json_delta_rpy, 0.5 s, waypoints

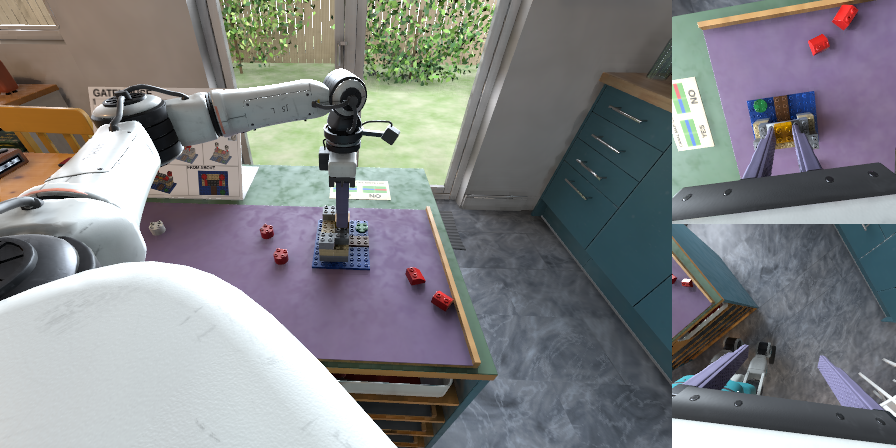R 360 -270 347, 0 0 -100, 0 -100 0, 128. L 468 420 96, 1 0 -100, -70 -71 0, 30. Base. Head 48 41. Camera 126 62 501, 51 56 -66, 74 -67 0

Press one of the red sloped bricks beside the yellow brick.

{"right": {"position": {"x": 0.2, "y": 0.2, "z": -1.0}}, "left": {"position": {"x": 0.1, "y": -0.2, "z": -0.1}, "rotation": {"roll": 0.2, "pitch": -0.4, "yaw": -0.4}, "grip": 0.32}, "head": {"pan": -0.9, "tilt": -0.1}}
